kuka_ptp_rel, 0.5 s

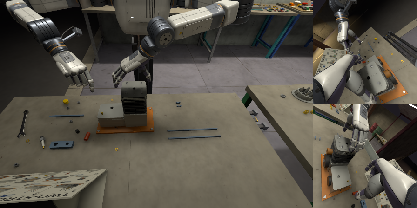R joints 69 73 -75 116 86 -43 -5, 516 -238 240, 10 10 -99, 69 71 15, 53, tips 15 -1 125, 15 89 123, 6 44 74, -10 40 66, -21 40 60. L joints 95 23 -101 95 107 -47 -23, 501 -54 249, 1 3 -100, -3 100 3, 96, tips 15 19 119, 21 -112 121, 4 -112 122, -12 -113 118, -28 -111 98. Torso joints 729. Base. Camera 992 -19 626, -69 10 -72, 9 99 5

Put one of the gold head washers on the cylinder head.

R: PTP_REL {A1 -7.43, A2 -1.26, A3 -7.44, A4 9.50, A5 -21.45, A6 4.80, A7 14.83}
R: GRIP(21.4)
R: SET_thumb({thumb_x 1.7, thumb_y 19.1, thumb_z -17.7})
R: SET_index({index_x 2.1, index_y -20.9, index_z -12.3})
L: PTP_REL {A1 5.39, A2 14.42, A3 -4.78, A4 11.01, A5 -9.78, A6 7.88, A7 18.31}
SET_torso({t1 0.8})
